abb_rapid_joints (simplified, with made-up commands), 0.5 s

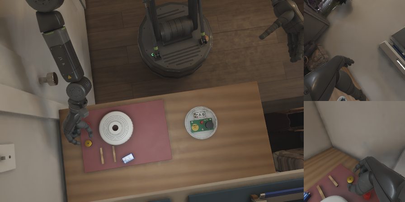R joints 50 71 -83 71 13 -28 151, 520 -616 880, 65 16 -74, 24 -97 0, 24, tips 15 20 124, 15 74 126, 6 43 74, -10 40 66, -22 39 59. L joints 11 17 -27 137 -13 -58 118, 454 71 1162, 65 -76 -5, -76 -65 4, 96, tips 15 12 123, 21 -106 124, 4 -106 125, -13 -107 122, -28 -104 102. Torso joints 382. Base. Camera 576 -360 1826, -12 4 -99, 30 95 0
T_ROB_R: MoveAbsJ [49.5,71.2,-82.7,71.3,13.4,-28.3,150.9], v10, fine, tool0;
T_ROB_R: g_MoveTo 23.9;
T_ROB_R: Set_thumb [15.2,19.7,124.1];
T_ROB_R: Set_index [15.0,74.1,125.6];
T_ROB_R: Set_middle [6.3,43.1,74.2];
T_ROB_R: Set_ring [-9.9,39.8,66.2];
T_ROB_R: Set_little [-21.6,39.3,59.0];
T_ROB_L: MoveAbsJ [10.8,16.7,-27.1,137.2,-12.9,-57.9,118.1], v10, fine, tool0;
T_ROB_L: g_MoveTo 96.0;
T_ROB_L: Set_thumb [15.0,12.0,123.1];
T_ROB_L: Set_index [21.1,-105.7,124.2];
T_ROB_L: Set_middle [4.0,-106.2,125.3];
T_ROB_L: Set_ring [-12.6,-106.9,121.5];
T_ROB_L: Set_little [-28.2,-104.4,102.2];
Set_torso [382.5];
Set_base [0.0,0.0,0.0];

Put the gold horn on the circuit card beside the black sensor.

T_ROB_R: MoveAbsJ [48.8,68.8,-82.5,67.2,13.2,-27.0,151.1], v40, fine, tool0;
T_ROB_R: g_MoveTo 24.1;
T_ROB_R: Set_thumb [15.3,19.6,124.1];
T_ROB_R: Set_index [14.9,73.9,125.6];
T_ROB_R: Set_middle [6.3,43.2,74.4];
T_ROB_R: Set_ring [-9.9,39.8,66.3];
T_ROB_R: Set_little [-21.4,39.3,59.1];
